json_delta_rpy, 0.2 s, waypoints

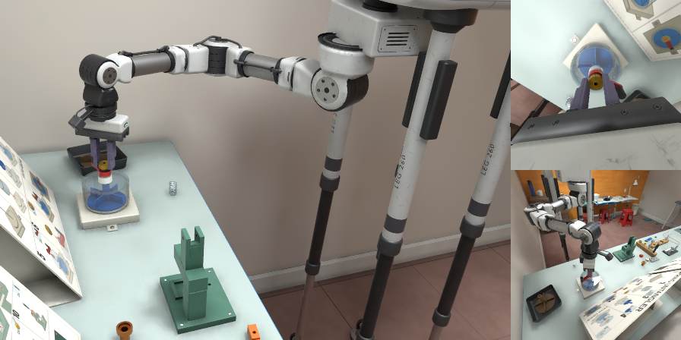R 766 -134 139, 1 0 -100, 86 -50 1, 24. Base. Camera 871 985 743, -36 -80 -48, -93 36 8

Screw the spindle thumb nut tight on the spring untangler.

{"arm": {"position": {"x": -1.1, "y": -1.6, "z": 0.2}, "rotation": {"roll": 0.4, "pitch": 0.4, "yaw": -29.6}, "grip": 0.00}, "base": {"forward": -0.5, "left": 0.3, "turn_left": 0.0}}
